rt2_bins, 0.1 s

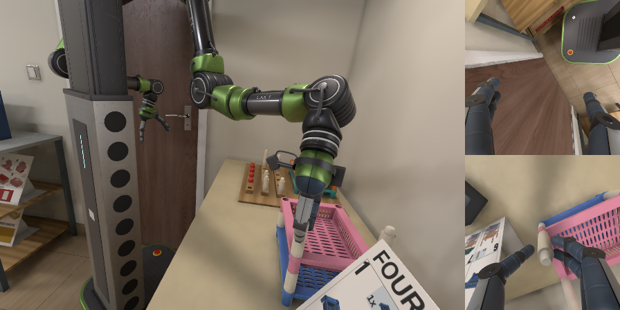R -35 -692 194, 4 1 -100, 98 22 4, 26, tips 0 -21 145, 12 22 147, -12 22 147. L 207 207 164, 29 -3 -96, -95 9 -29, 126, tips 0 75 145, 12 -74 147, -12 -74 147. Base. Camera -393 -796 437, 75 59 -31, 64 -76 8

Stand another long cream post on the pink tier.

0 128 128 128 128 128 128 166 128 128 128 128 128 128 128 128 128 128 128 128 128 128 128 0 128 128 128 128 128 128 128 128 128 128 128 128
